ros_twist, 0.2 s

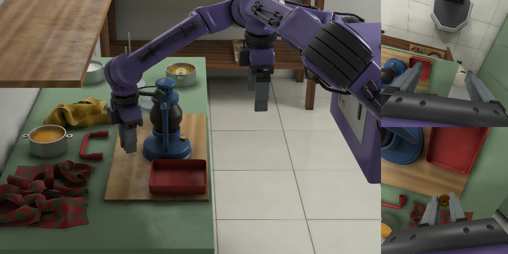R 648 -157 129, -1 0 -100, -42 91 0, 23. L 343 -18 332, 0 0 -100, 0 100 0, 94. Base. Camera 569 1257 972, -5 -87 -49, -100 6 0

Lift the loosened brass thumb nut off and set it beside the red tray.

right_twist: {linear: {x: 0.015, y: 0.013, z: -0.168}, angular: {x: -0.02, y: -0.01, z: -2.04}}
right_gripper: {position: 0.000}
left_twist: {linear: {x: 0.000, y: 0.000, z: 0.000}, angular: {x: 0.00, y: 0.00, z: 0.00}}
left_gripper: {position: 0.094}
cmd_vel: {linear: {x: 0.000, y: 0.000}, angular: {z: 0.00}}
